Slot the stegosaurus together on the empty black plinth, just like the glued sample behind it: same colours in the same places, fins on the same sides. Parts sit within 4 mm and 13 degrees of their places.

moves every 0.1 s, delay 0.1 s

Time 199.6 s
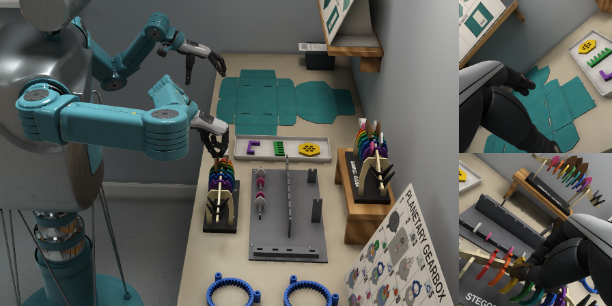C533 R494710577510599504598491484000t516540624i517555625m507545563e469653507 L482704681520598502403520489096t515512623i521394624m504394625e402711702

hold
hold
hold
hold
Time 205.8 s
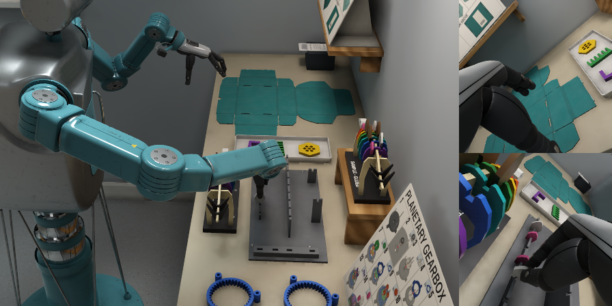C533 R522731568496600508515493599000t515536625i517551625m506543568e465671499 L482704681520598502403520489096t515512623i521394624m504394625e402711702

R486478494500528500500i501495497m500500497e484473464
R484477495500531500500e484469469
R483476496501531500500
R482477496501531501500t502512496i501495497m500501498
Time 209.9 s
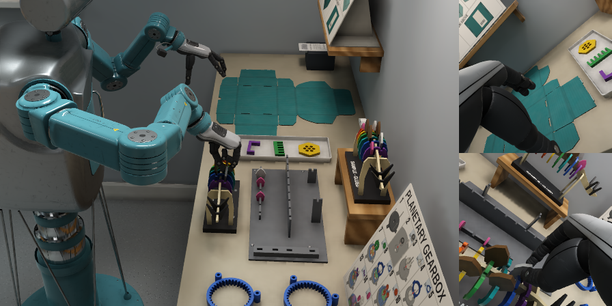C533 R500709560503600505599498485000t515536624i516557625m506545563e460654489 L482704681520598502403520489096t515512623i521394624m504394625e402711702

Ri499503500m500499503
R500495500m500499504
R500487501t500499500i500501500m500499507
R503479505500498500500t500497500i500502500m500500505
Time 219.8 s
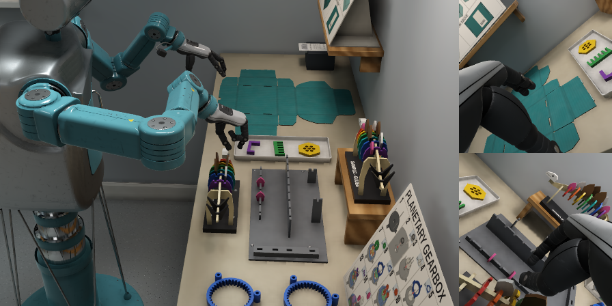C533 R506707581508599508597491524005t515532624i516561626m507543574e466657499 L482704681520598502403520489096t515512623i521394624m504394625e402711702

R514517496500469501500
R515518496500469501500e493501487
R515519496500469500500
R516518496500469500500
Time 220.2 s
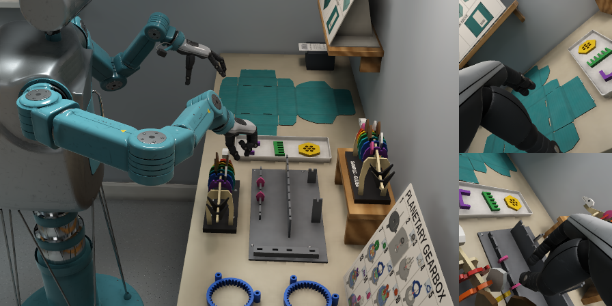C533 R512715579502600510577492563005t515532624i516561626m507543574e463658493 L482704681520598502403520489096t515512623i521394624m504394625e402711702

R516518496500470500500
R516517497500470499500
R514516498500470499500
R512516498499469500500
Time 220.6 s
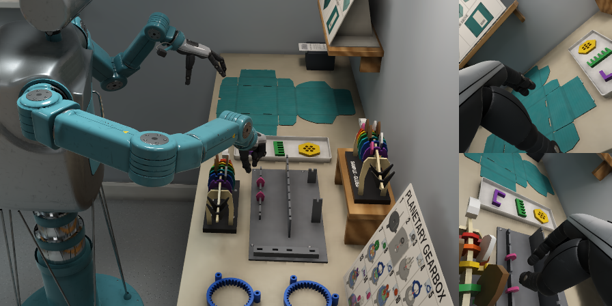C533 R518721578499600510549492587005t515532624i516561626m507543574e465663497 L482704681520598502403520489096t515512623i521394624m504394625e402711702

R510519498500472500500
R510522498500477500500
R508524498500485499500
R504523499
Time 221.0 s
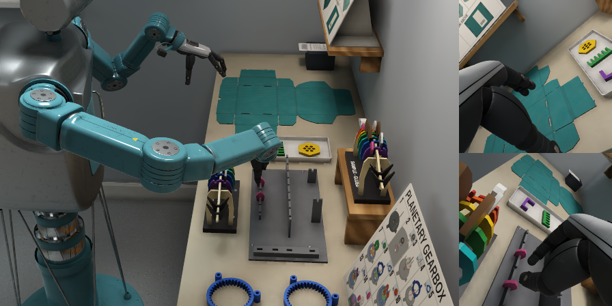C533 R523731577495600508512492599005t515532624i516561626m507543574e468673508 L482704681520598502403520489096t515512623i521394624m504394625e402711702

R502516499
hold
R500501500
hold
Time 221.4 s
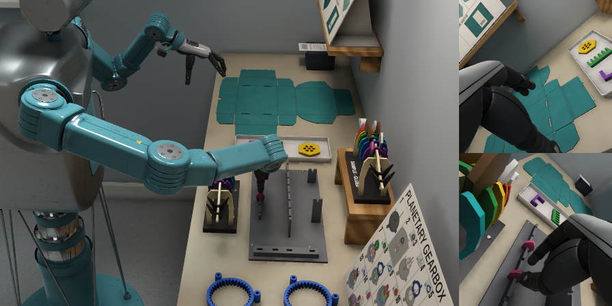C533 R523735577496600508511492599005t515532624i516561626m507543574e468675509 L482704681520598502403520489096t515512623i521394624m504394625e402711702

hold
R500505500
R500510500
R500513500
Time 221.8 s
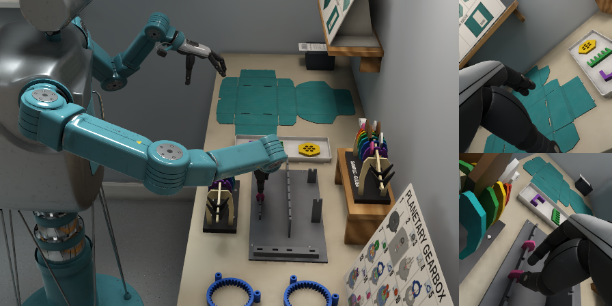C533 R523736576496600508511492599005t515532624i516561626m507543574e468676510 L482704681520598502403520489096t515512623i521394624m504394625e402711702

R500513500t500502500i500496500
Rt500504500i500494500
R500503500t500504500i500494499
Rt500504500i501493499
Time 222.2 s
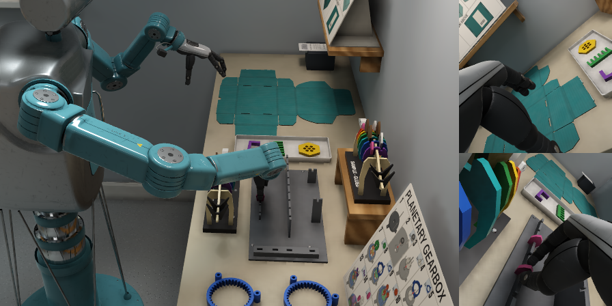C533 R523740576496600508511492599001t515535624i516557626m507543574e468678511 L482704681520598502403520489096t515512623i521394624m504394625e402711702

Rt500504500i501494500
Rt500504500i500499500
R500500500t500502499i500498499
Rt501505498i501494497m500500498
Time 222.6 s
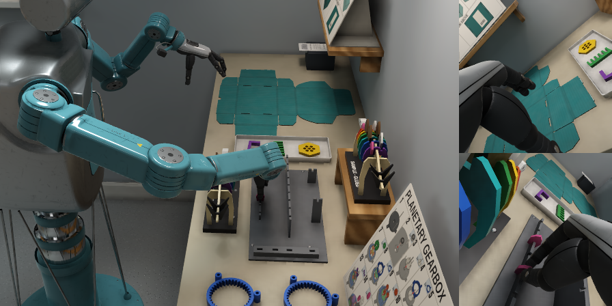C533 R523740577496600508511492599000t515537625i516554626m507543574e468678511 L482704681520598502403520489096t515512623i521394624m504394625e402711702

Rt501509497i502489496m500500497
Rt501509497m500500497
R500499500t501509497m500500497
R500494500m500500497
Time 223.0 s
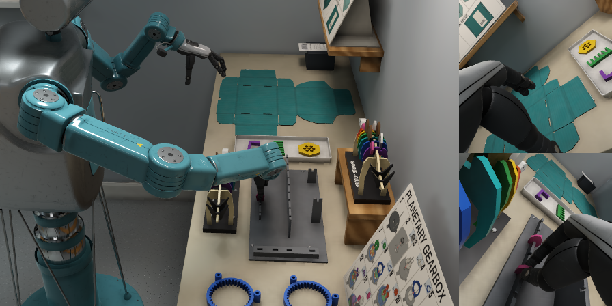C533 R523740577496600508511492599000t515538624i517553625m507543571e468678511 L482704681520598502403520489096t515512623i521394624m504394625e402711702

R500487500m500500497e502490496
R500477500m500500497
R500467500
R499456499m500500497
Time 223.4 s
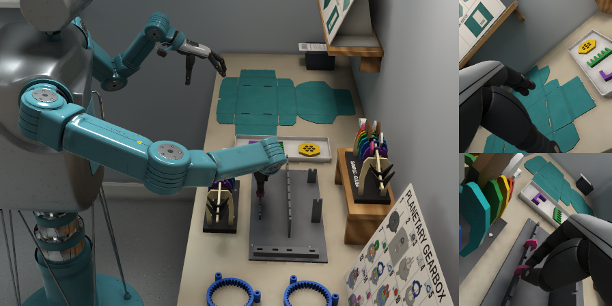C533 R523733577496600508511492599000t515538624i517553625m507544567e468673508 L482704681520598502403520489096t515512623i521394624m504394625e402711702

R497450498500501500500
R493454494500507500500m500500497e496472478
R488463491500514500500
R485475489500522501500
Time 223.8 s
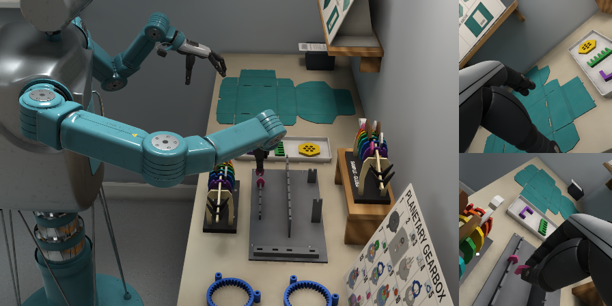C533 R520713574497600508521493597000t515538624i517553625m507544564e466662499 L482704681520598502403520489096t515512623i521394624m504394625e402711702

R485483489500527501500m500501499
R483486488500530501500
R480487487501531500500
R479487486501531500500
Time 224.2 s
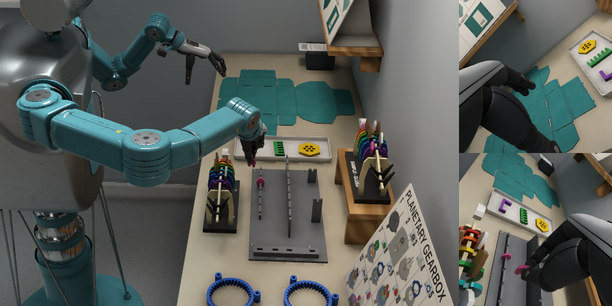C533 R513706569501600508559493580000t515538624i517553625m507545563e458653486 L482704681520598502403520489096t515512623i521394624m504394625e402711702

R479488486501531501500
R479488486500531501500
R480487486500532501500
R481487486500532500500e495492495
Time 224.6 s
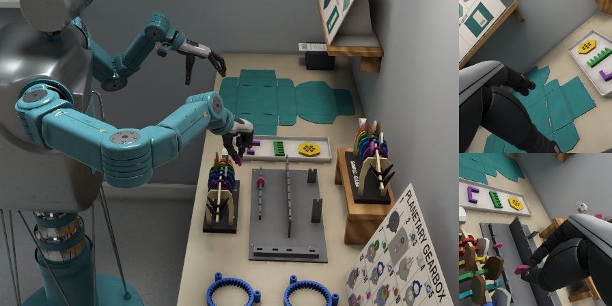C533 R504701563504600508588493547000t515538624i517553625m507545563e452650480 L482704681520598502403520489096t515512623i521394624m504394625e402711702

R482489487500531500500e500489502
R484492489500531500500
R487497491500530501500
R486508491500524501500
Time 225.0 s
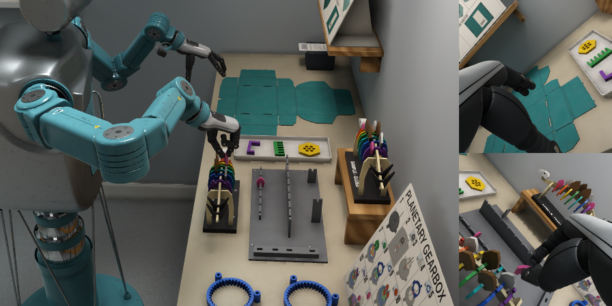C533 R497697558508600506600492504000t515538624i517553625m507545563e454646482 L482704681520598502403520489096t515512623i521394624m504394625e402711702

R485519490500517501500
R488524492
R495523496500503500500
R499515499
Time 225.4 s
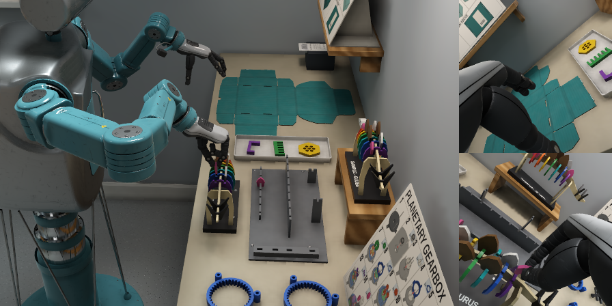C533 R493705555508600505599493489000t515538624i517553625m507545563e455651483 L482704681520598502403520489096t515512623i521394624m504394625e402711702

hold
hold
hold
R501502500500502502500
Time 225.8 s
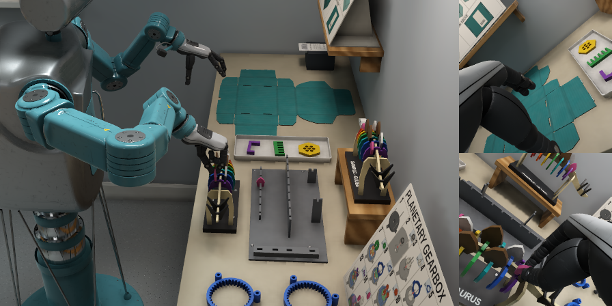C533 R493707555508600505599493488000t515538624i517553625m507545563e455651483 L482704681520598502403520489096t515512623i521394624m504394625e402711702

R501503500500503504500
R501504500500503504500
R501505500
R500506500500500500500
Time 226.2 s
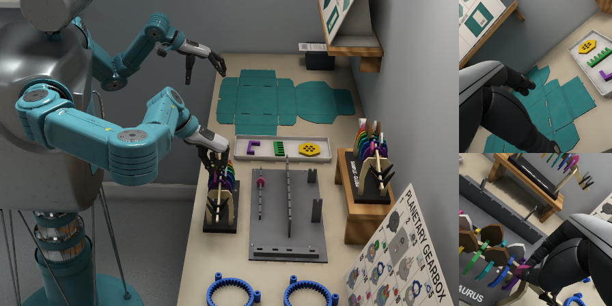C533 R493709555504600505599497485000t515538624i517553625m507545563e456652484 L482704681520598502403520489096t515512623i521394624m504394625e402711702

R500506500
R500506500
R500506500
hold
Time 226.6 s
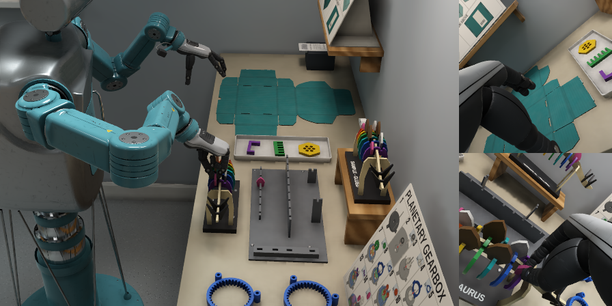C533 R493712555504600505599497485000t515538624i517553625m507545563e457653485 L482704681520598502403520489096t515512623i521394624m504394625e402711702

hold
R500500500
hold
hold
Rt501505499i501495499
